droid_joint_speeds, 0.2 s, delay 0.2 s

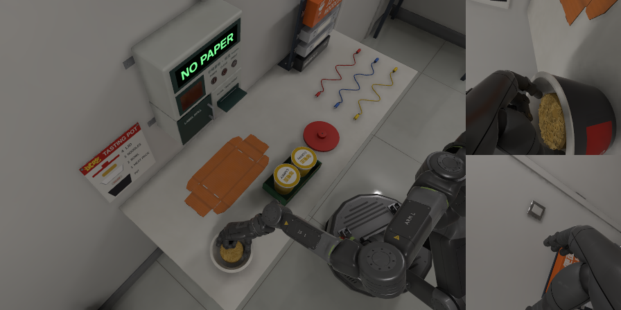R joints 110 38 -55 115 -136 86 -24, 506 -93 624, 69 72 2, 71 -68 -18, 96, tips 15 -12 123, 21 106 124, 4 106 125, -13 107 122, -28 104 102. L joints 85 116 -109 97 32 -50 46, 155 782 76, -39 42 -82, -73 -68 0, 55, tips 16 1 124, 15 -94 125, 6 -43 69, -10 -40 60, -21 -39 55. Torso joints 256. Base. Camera -75 881 1124, 46 -21 -87, -42 -91 0

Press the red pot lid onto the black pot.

[0.00, 0.00, 0.00, 0.00, 0.00, 0.00, 0.00, 0.00, 0.000, 0.000, 0.000, 0.000, 0.000, 0.000, 0.000, 0.000, 0.000, 0.000, 0.000, 0.000, 0.000, 0.000, 0.000, -0.09, 0.04, 0.40, 0.12, 0.24, -0.21, -0.29, 0.42, 0.000, 0.000, 0.000, 0.000, 0.000, 0.000, 0.000, 0.000, 0.007, 0.000, -0.002, 0.010, 0.000, 0.000, 0.000, 0.000, 0.000, 0.000, 0.00]
